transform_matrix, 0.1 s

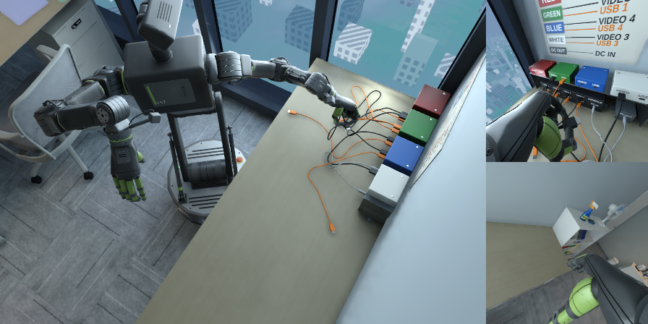R 501 -50 525, 0 0 -100, 100 0 0, 96, tips 15 -12 123, 21 106 124, 4 106 125, -13 107 122, -28 104 102. L 222 648 201, 48 6 -87, 13 -99 0, 8, tips 18 -30 108, 18 -59 110, 7 -45 62, -10 -42 56, -22 -42 51. Base. Camera 989 278 1526, -45 -3 -89, 9 99 -8
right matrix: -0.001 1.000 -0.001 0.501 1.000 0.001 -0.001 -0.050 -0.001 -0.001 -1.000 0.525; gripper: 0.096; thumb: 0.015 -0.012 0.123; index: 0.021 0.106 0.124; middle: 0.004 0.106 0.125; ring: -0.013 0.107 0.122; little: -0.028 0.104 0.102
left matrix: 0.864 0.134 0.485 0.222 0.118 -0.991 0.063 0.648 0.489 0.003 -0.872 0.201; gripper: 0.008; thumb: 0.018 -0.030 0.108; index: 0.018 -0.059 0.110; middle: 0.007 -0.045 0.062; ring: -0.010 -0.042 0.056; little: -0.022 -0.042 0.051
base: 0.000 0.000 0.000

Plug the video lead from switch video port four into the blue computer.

right matrix: -0.001 1.000 -0.001 0.502 1.000 0.001 -0.001 -0.050 -0.001 -0.001 -1.000 0.525
left matrix: 0.803 0.402 0.440 0.229 0.348 -0.916 0.201 0.677 0.484 -0.008 -0.875 0.189; gripper: 0.000; thumb: 0.018 -0.046 0.097; index: 0.023 -0.037 0.095; middle: 0.007 -0.045 0.063; ring: -0.011 -0.042 0.056; little: -0.021 -0.042 0.051
base: 0.000 0.000 -0.001
